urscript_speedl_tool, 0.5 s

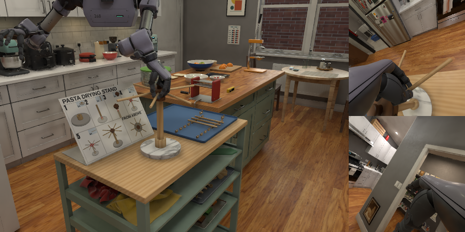R -700 141 1225, 10 78 -62, -8 -61 -79, 96, tips 15 -12 123, 26 105 124, 5 106 125, -16 106 122, -40 102 103. L -70 301 1075, -23 97 -1, -97 -22 13, 4, tips 15 -37 124, 21 -56 126, 5 -56 125, -12 -43 56, -28 -39 51. Base. Camera 592, 0 34 94, 100 0 0

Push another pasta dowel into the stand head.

speedl(in_tool([0.000, 0.000, 0.000, 0.00, 0.00, 0.00]), a=5) # right
rq_move(0) # right
set_thumb([0.000, 0.000, 0.000]) # right
set_index([0.000, 0.000, 0.000]) # right
set_middle([0.000, 0.000, 0.000]) # right
set_ring([0.000, 0.000, 0.000]) # right
set_little([0.000, 0.000, 0.000]) # right
speedl(in_tool([-0.003, 0.000, 0.000, 0.00, 0.00, 0.00]), a=5) # left
rq_move(255) # left
set_thumb([0.000, 0.000, 0.000]) # left
set_index([0.000, 0.000, 0.000]) # left
set_middle([0.000, 0.000, 0.000]) # left
set_ring([0.000, 0.000, 0.000]) # left
set_little([0.000, 0.000, 0.000]) # left
set_base([0.000, 0.000, 0.000])
